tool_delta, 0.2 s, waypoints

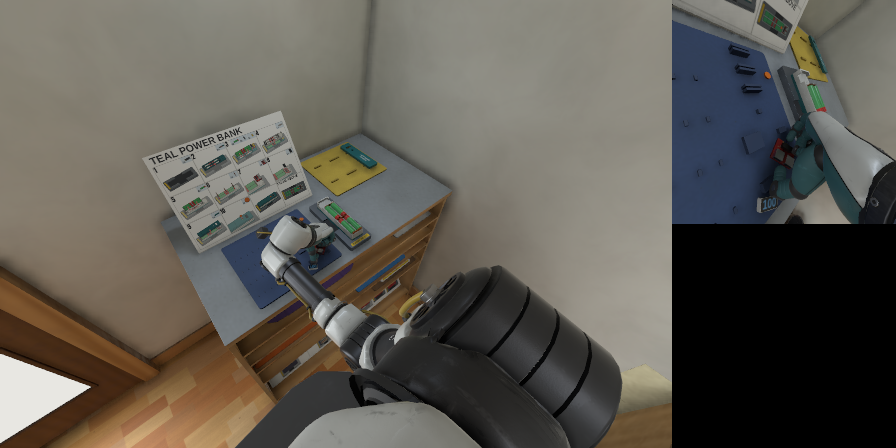R -46 697 511, 22 97 -6, 27 0 96, 25, tips 16 19 107, 16 75 107, 6 43 75, -10 40 66, -21 39 60. Base. Head -46 48. Camera 1523, 0 75 67, 100 0 0

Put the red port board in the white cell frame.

R500500504500500500492t501505500i501491500m500500500r500500500l500499500 B500500500 E502499
